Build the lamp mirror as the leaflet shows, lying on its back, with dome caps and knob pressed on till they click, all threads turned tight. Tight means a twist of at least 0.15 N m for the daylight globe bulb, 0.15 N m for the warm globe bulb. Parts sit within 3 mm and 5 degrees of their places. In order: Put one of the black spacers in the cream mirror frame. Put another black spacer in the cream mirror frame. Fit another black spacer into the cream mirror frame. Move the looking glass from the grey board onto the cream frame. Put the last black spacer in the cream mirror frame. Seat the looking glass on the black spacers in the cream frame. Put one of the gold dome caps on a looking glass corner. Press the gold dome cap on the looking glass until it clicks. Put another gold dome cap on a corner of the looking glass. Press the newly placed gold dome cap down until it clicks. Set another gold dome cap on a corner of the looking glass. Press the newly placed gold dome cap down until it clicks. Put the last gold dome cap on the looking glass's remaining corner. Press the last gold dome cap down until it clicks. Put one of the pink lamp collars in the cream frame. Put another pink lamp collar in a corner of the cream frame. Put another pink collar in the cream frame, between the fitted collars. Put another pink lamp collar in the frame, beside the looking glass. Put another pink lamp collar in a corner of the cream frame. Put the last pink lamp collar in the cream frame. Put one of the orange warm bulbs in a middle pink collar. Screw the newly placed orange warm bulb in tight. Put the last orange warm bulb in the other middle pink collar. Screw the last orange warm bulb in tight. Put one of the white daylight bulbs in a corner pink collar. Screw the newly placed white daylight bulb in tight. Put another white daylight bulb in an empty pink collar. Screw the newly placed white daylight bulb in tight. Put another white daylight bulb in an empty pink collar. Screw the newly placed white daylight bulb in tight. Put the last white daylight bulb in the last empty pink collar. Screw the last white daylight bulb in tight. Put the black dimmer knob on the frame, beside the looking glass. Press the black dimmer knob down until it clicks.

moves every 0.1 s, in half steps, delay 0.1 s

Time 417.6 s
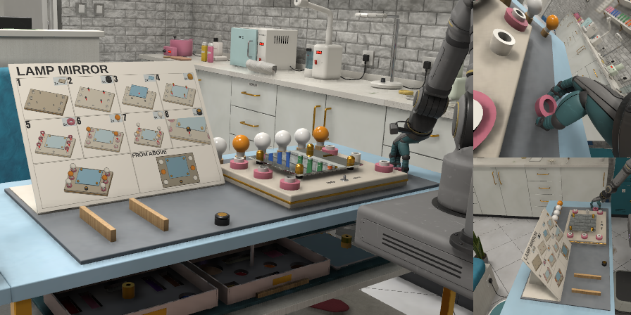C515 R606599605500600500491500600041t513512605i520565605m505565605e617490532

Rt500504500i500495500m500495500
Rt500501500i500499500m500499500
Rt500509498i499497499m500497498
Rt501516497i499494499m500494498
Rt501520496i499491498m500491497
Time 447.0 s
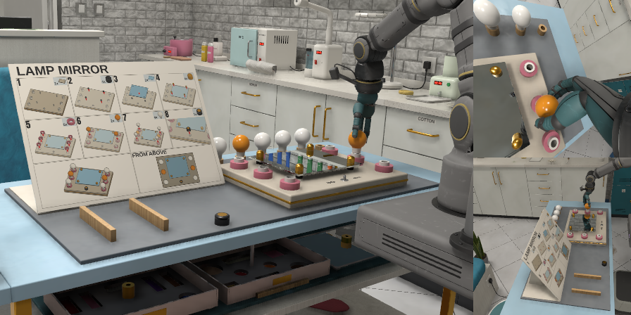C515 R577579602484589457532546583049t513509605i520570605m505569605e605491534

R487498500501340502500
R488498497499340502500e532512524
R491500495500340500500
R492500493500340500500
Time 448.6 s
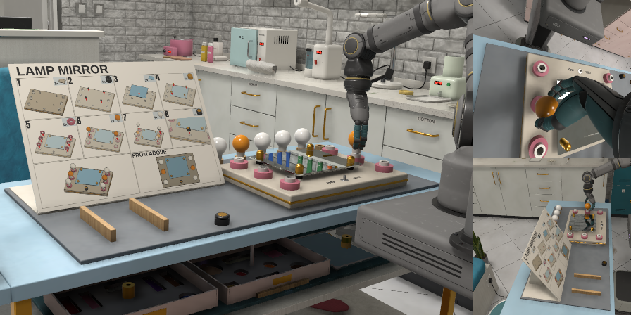C515 R577579601501589546499546411049t513509605i520570605m505569605e620499546

R508498502498390499500
R503500503500436500500
hold
R499500502
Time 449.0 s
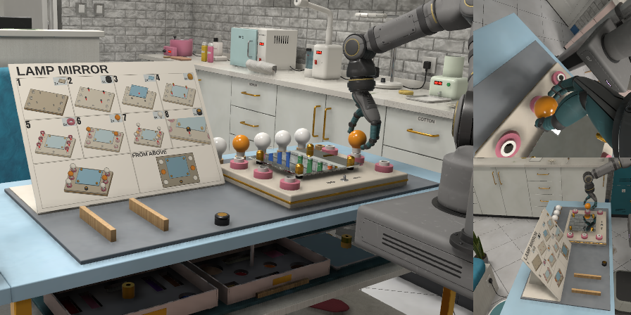C515 R578579601475589538549545426049t513509605i520570605m505569605e623500546

R500500500500500500500
hold
hold
hold
R499500502
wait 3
R500500500500502500500t500504500i500497500m500497500
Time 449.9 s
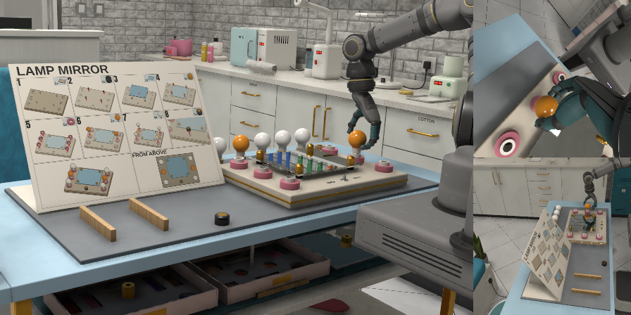C515 R577579601475589538550545426049t513509605i520570605m505569605e623500546

Rt500506500i500495500m500495500
R500500500500504500500i500495500m500495500
R500500500500506500500t500504500i500495500m500495500
R500500500500512500500t500499500i500495500m500495500
R500500500500522500500i500495500m500495500
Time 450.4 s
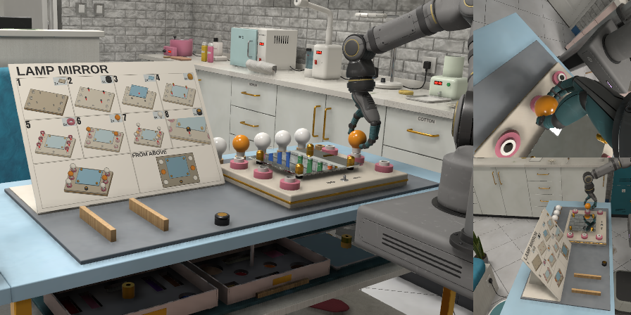C515 R577579601476589538548545425039t513513605i520564605m505564605e623500546

R496500499500562500500i500495500m500494500
R492500500500604500500t500505499i500499499m500498499
R487500500500640500500t501514498i499496499m500495498e485498502
R485500502500656500500t502521496i499493498m500492497
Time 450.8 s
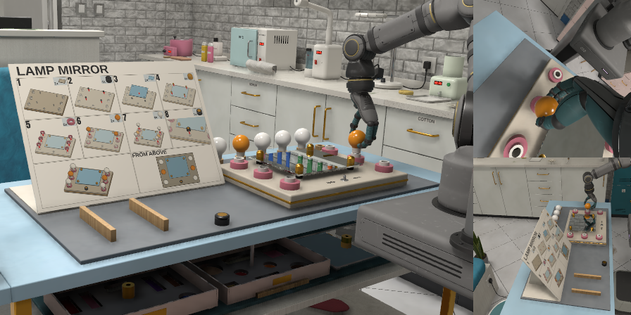C515 R578579601487589543527545415037t513511605i520561605m505561606e622500546

R486498504500660500500t502521495i499491498m499490496
R488500505500662500500t502521495i499489498m499488496
R489500507500662500500
R491498510500662500500i498489498
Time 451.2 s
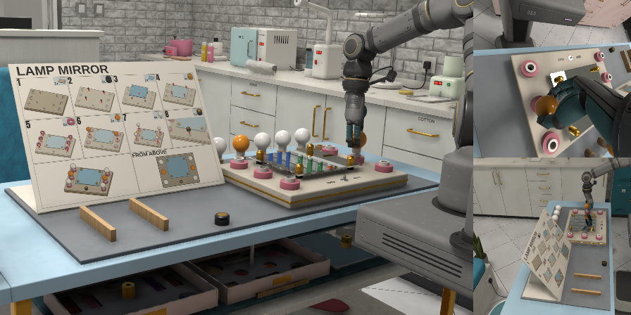C515 R577579601525589539454546424034t513515604i521561605m505561605e619499546

R495498511499662502500
R496498513501662502500
R500500513502662501500
R502500513500662500500
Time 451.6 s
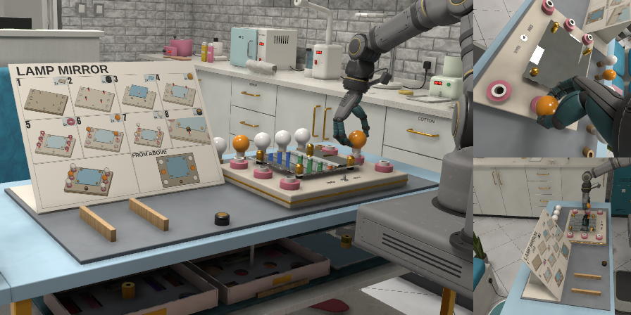C515 R576579602545589505412546488034t513514604i520560605m505561605e615496543

R505498512500662500500
R507498511500662500500
R510498509502662501500
R513498506502662501500
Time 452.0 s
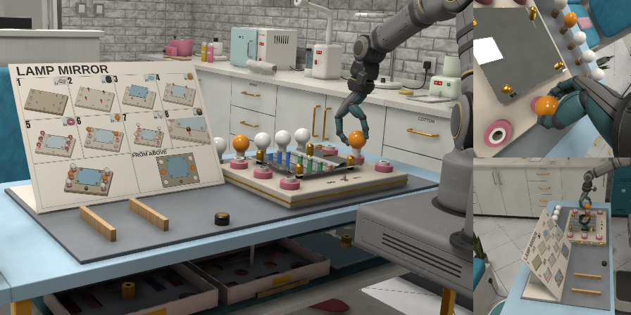C515 R576579602533589468435546561034t512514604i520560605m505561605e611494539

R513498504500662500500
R515500500500662500500e481492480
R513500498500662500500e482494484
R512500495501662498500e483496487
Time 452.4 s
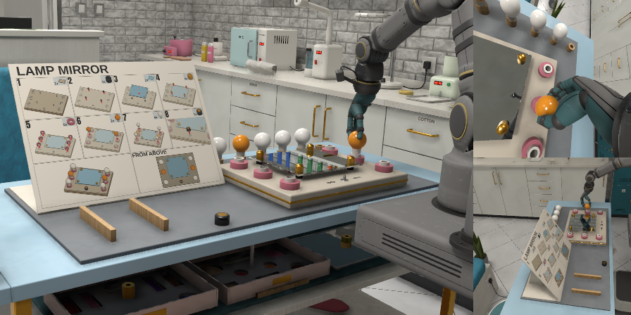C515 R577580603496589454506546589034t513515604i520561605m505561605e607492535

R511498493499662498500
R509498490499658498500
R507498490500636500500
R505498491500608500500
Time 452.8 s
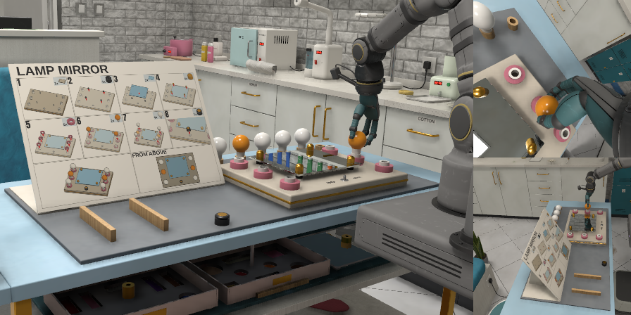C515 R578580602462589474573546551034t513515604i520561605m505561605e604491533

R502498492500586500500
R500498494498576499500
R500498492498572499500
R500498492498572499500
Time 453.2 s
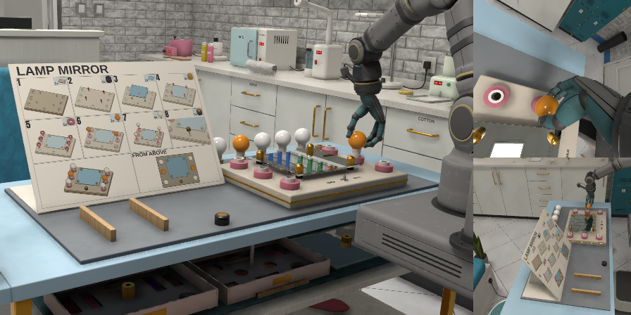C515 R578580602454589498589546506034t510515604i521560605m505561605e602491533

R500498492500572500500
R498498491500570500500t507520496
R498498493500558500500
R499498498498542501500t510520496
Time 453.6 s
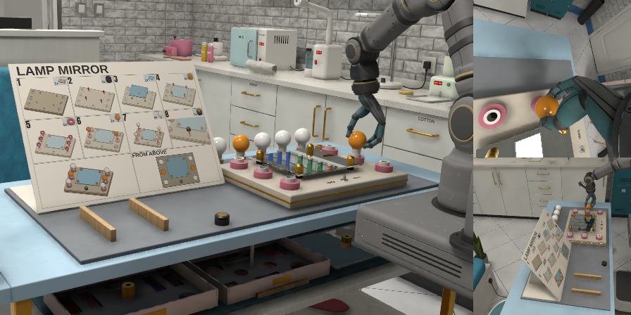C515 R578580602457589515585545472033t508515604i521560605m505561605e600492533

R499498498498532501500
R500498500499526502500t512520496i497488497
R500500500500494500500
Rt513520496
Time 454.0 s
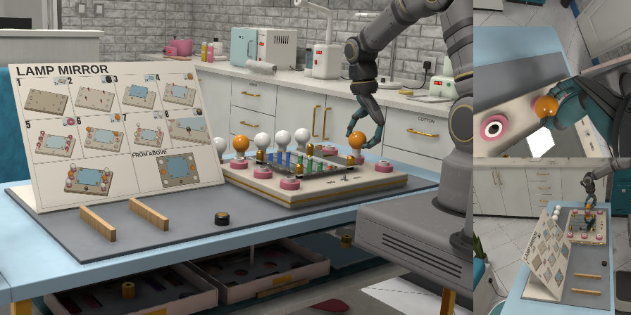C515 R578580601461589523577545455033t507515604i521561605m505560605e600492534

hold
R501498502500494500500
Rt512521495m500490497
Rt507512498i499493498m500494498
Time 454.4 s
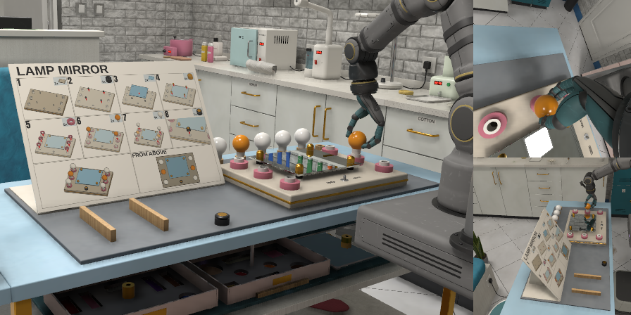C515 R578580601460589521580545460033t509515604i520561605m505560605e600492533

Rt500501500i500499500m500499500
R501496502t499499500i500501500m500501500
R501496502t500498500i500501500m500501500
R501488502t501498500i500502500m500502500
R501470502t501498500i500502500m500502500
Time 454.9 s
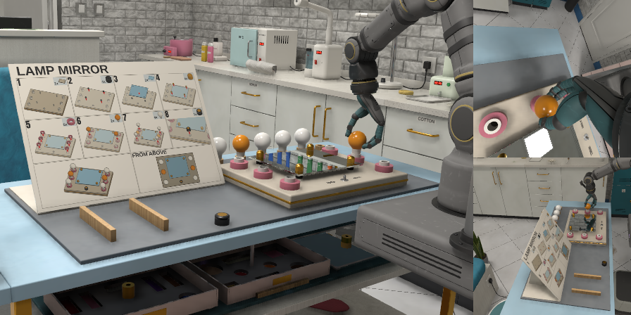C515 R578579601460589521580545460037t509513604i521563606m505562606e600492533

R497446503500496500500t501493500i499508500m500508500
R488426505499488498500t502489500i499514499m500514499
R470418510497470495500t502489500i498516498m500516498
R447432516497444491500t502493500i500508499m500509499
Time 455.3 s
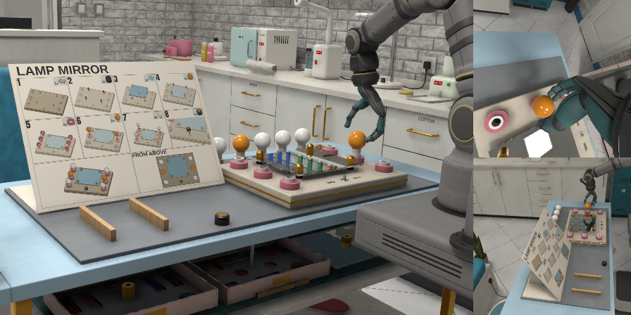C515 R577573601460589521580545462052t510507604i520572606m505571606e600491531

R426450524496418486500i500501500m500502500
R408472529499400483500t501499500
R401486533499390481500
R395494531504388480500
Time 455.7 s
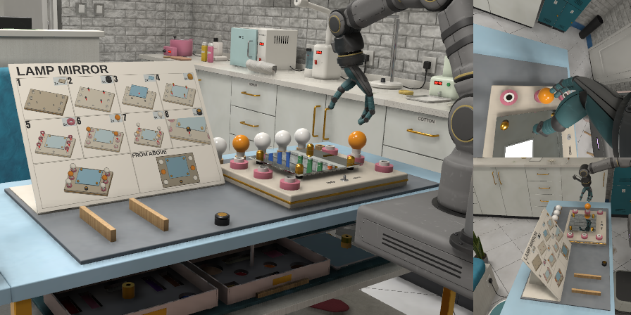C515 R568564604461592504592539493067t512500604i520579605m505579605e597493534

R395498530506388481500
R393500529510388482500
R394500527513386485500
R394500527514386487500
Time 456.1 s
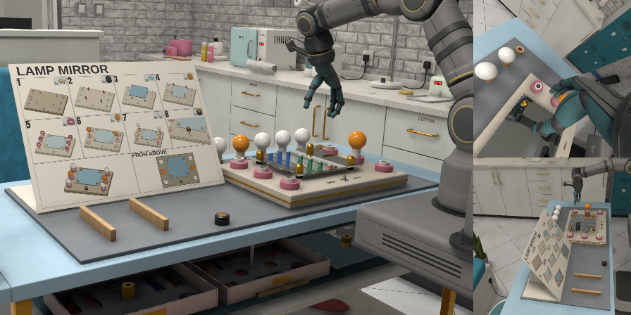C515 R551563608475596485582529549066t512500604i520578605m505579605e590498538

R394498527515386490500
R394498527519386493500
R395498525520386496500
R395500525521386498500e498516520
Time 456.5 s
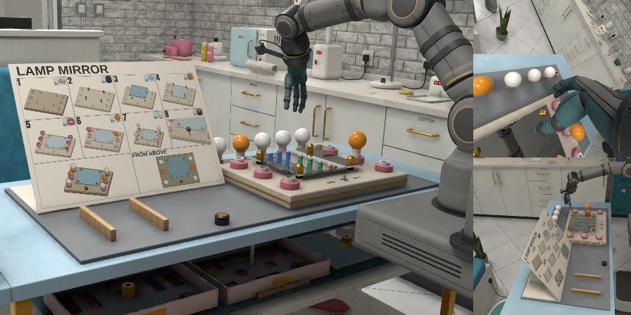C515 R535563612493598482538519590066t512500604i520578605m505579605e585501540

R397502524520386502500
R399510524519388506500
R408526523519394508500
R419550520516408509500
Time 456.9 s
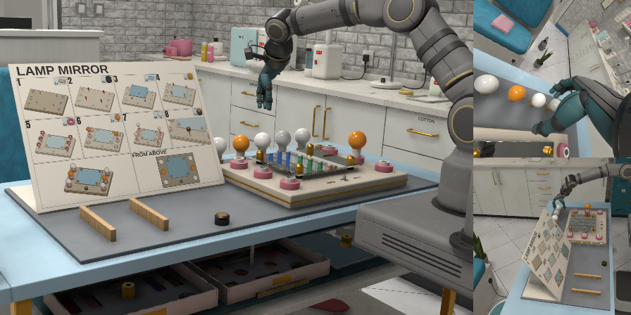C515 R519564616503600491478509597066t512500604i520578605m505579605e585505544

R439568517512430508500
R461574511508456507500
R481560507505478506500
R493538502
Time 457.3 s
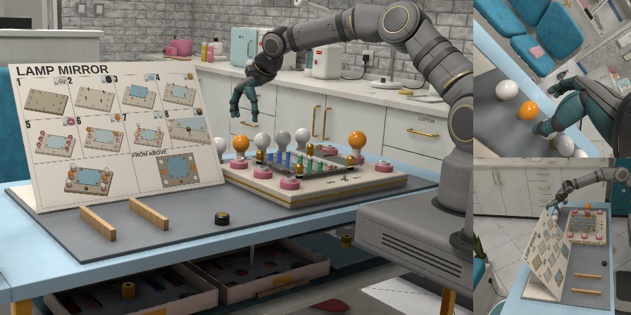C515 R508573619502600500438501579066t512500604i520578605m505579605e584512551

hold
hold
hold
hold
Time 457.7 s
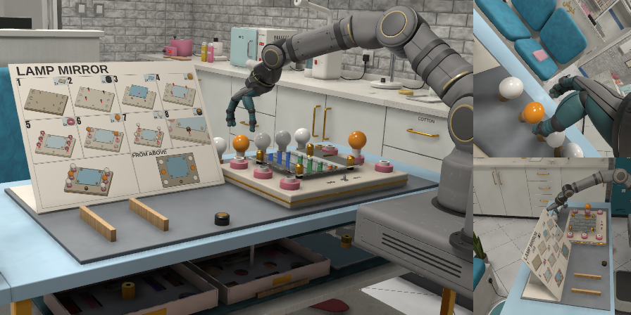C515 R506577620500600501435500576066t512500604i520578605m505579605e584514552

R502522499t500503500i500497500m500498500
R503544497498500501500t500506500i500494500m500495500
R503560497i500494500
R501558498t500506500i500494500m500495500
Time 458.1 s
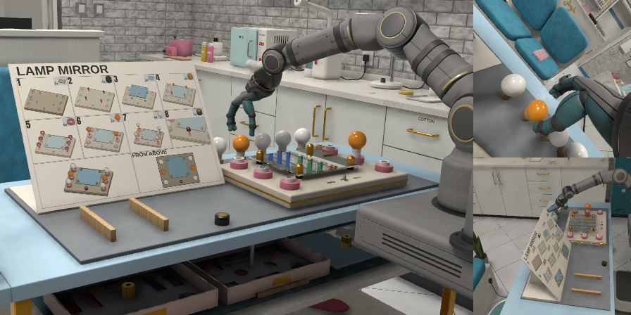C515 R507581619500600500435500576059t512504604i520574605m505576605e584514552

R500542500t500506500i500494500m500495500
Rt500505500i500494500m500495500
Rt500505500i500494500m500495500
Rt500505500i500495500m500495500
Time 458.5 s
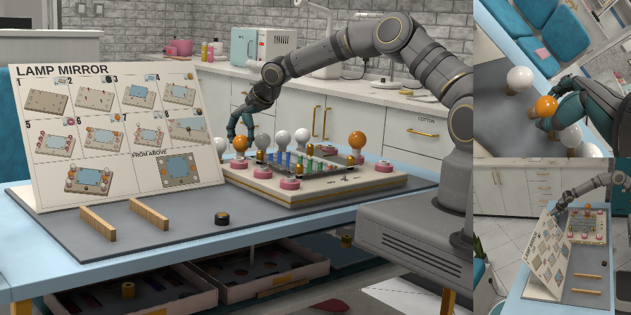C515 R506588619500600499435500576047t512510604i520567605m505570605e583516553

Ri500495500m500495500
Rt501500500i500500501m500495500
Rt500499500i500501500m500495500
Ri500499500m501500500
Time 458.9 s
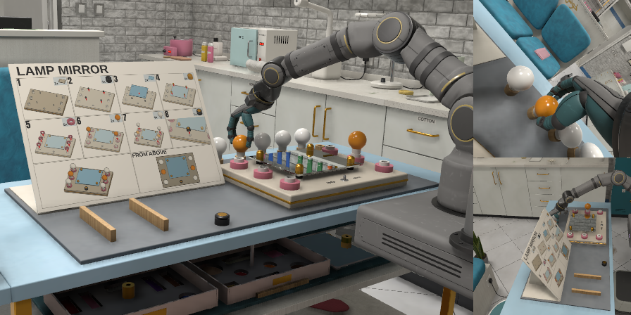C515 R507588619500600500435500576041t513511604i520565606m505565605e583517554

Rt500508499i500496499m500498499
Rt501515498i499493499m500496499
Rt501518497i499492499m500493498
Ri499492499
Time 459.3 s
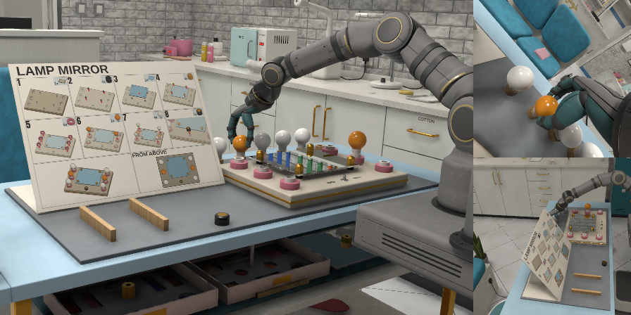C515 R507588619500600499435500576038t513513604i520564605m505564605e583517553

R502488501t501516497i499490498m500491498
R502468501
R503434497500496500500
R502398492500490500500i499491499m500492498
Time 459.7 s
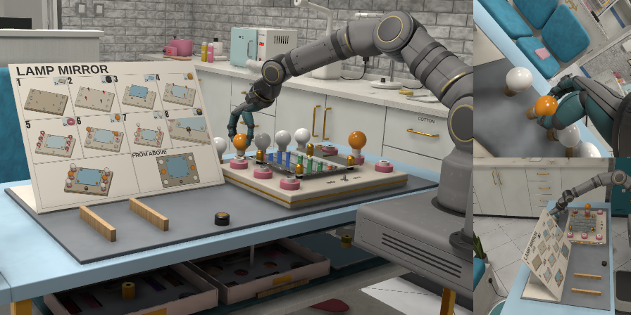C515 R507586619500600499435500576037t513514604i520563605m505563605e583516553

R505380474500474500500
R510382453500454500500
R515406427500430500500
R519438408500412500500e580478511
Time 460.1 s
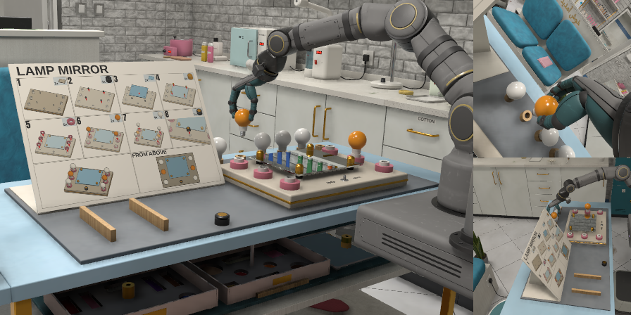C515 R507568615500600500425500566037t513514604i520563606m505563605e588510551

R520466396500400500500e581496522
R522484390500392500500
R523492388498390499500
R523496386498390499500
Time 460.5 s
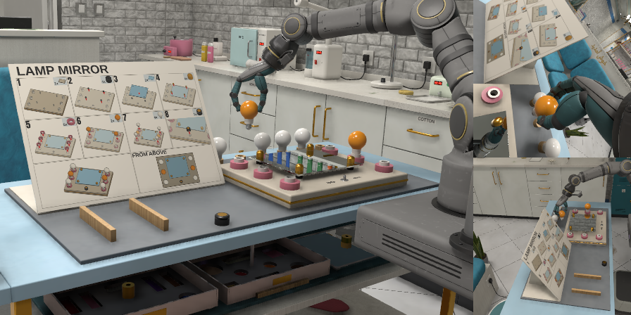C515 R510563599501600500402500518037t513514604i520563606m505563605e601507553

R523498386498390499500
R521500387498390501500
R521502387498390501500
R521506387498390499500
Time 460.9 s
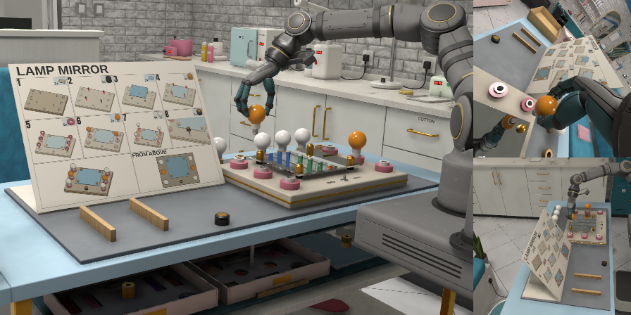C515 R514562581500600501408501460037t513514604i520563606m505563605e606511557

R522516392498396499500
R520534404498406499500
R516548425498426499500
R510558453498452499500
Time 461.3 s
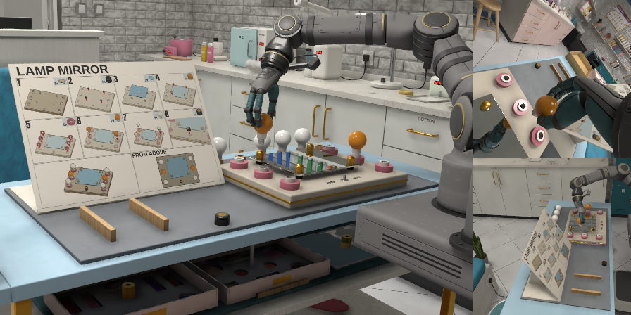C515 R517565564500600501443501418037t513514604i520563606m505563605e603516560

R505550474e490528514
R503532490498490499500
hold
hold
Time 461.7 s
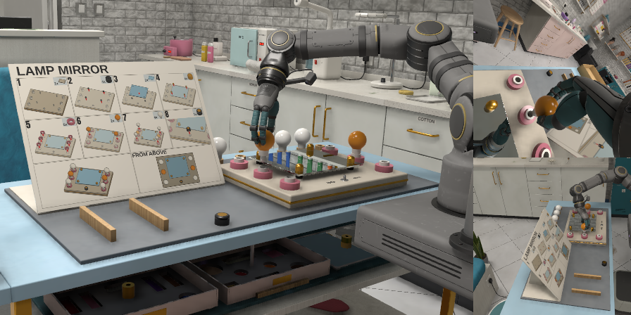C515 R518572560500600500457500410037t513514604i520563606m505563605e601520562

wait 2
R502502501
R502506501
R504512501
R502514501502502501500
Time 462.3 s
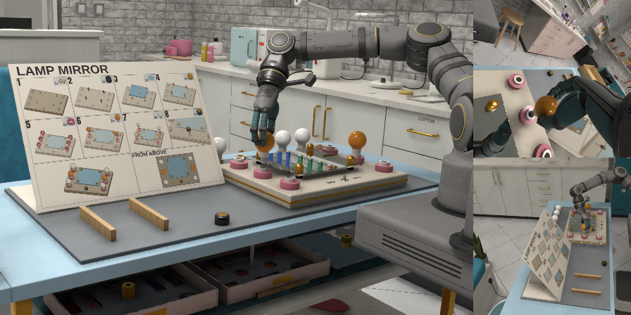C515 R518573560500600500457500410037t513514604i520563606m505563605e601521563

R502514501
R500514500
R500514500500500500500
R500514500
